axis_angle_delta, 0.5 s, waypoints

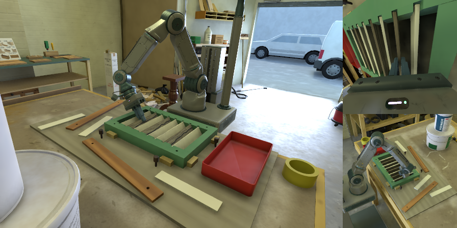R 460 -59 50, 0 58 -82, 0 -82 -58, 7. Base. Camera 1096 546 463, -76 -52 -40, -58 81 4

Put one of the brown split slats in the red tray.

position: 0.1 -1.5 2.2; gripper: 0.0
base: 0.0 0.0 0.0
